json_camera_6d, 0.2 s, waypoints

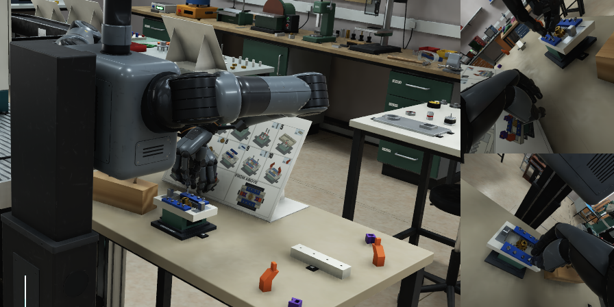R -107 68 1853, -9 95 29, -74 13 -66, 1, tips 17 39 124, 24 56 125, 6 56 125, -13 41 61. L -94 94 2023, -7 95 30, -66 -27 71, 19, tips 17 -29 123, 25 -64 125, 6 -64 125, -13 -41 67. Base. Camera 734, 8 -95 -29
{"right": {"position": [-0.107, 0.068, 1.853], "rotation": [0.665, 0.276, -0.694, -0.742, 0.133, -0.657], "gripper": 0.001, "thumb": [0.017, 0.039, 0.124], "index": [0.024, 0.056, 0.125], "middle": [0.006, 0.056, 0.125], "ring": [-0.013, 0.041, 0.061]}, "left": {"position": [-0.094, 0.094, 2.023], "rotation": [-0.752, 0.142, -0.644, -0.655, -0.271, 0.705], "gripper": 0.019, "thumb": [0.017, -0.029, 0.123], "index": [0.025, -0.064, 0.125], "middle": [0.006, -0.064, 0.125], "ring": [-0.013, -0.041, 0.067]}, "base": [0.000, 0.000, 0.000]}

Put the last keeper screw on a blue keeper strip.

{"right": {"position": [-0.107, 0.068, 1.853], "rotation": [0.665, 0.269, -0.696, -0.742, 0.138, -0.656], "gripper": 0.000, "thumb": [0.017, 0.041, 0.122], "index": [0.024, 0.056, 0.125], "middle": [0.006, 0.054, 0.124], "ring": [-0.013, 0.041, 0.061]}, "left": {"position": [-0.094, 0.094, 2.023], "rotation": [-0.752, 0.142, -0.644, -0.655, -0.271, 0.705], "gripper": 0.019, "thumb": [0.017, -0.029, 0.123], "index": [0.025, -0.065, 0.125], "middle": [0.006, -0.064, 0.125], "ring": [-0.013, -0.041, 0.067]}, "base": [0.000, 0.000, 0.000]}
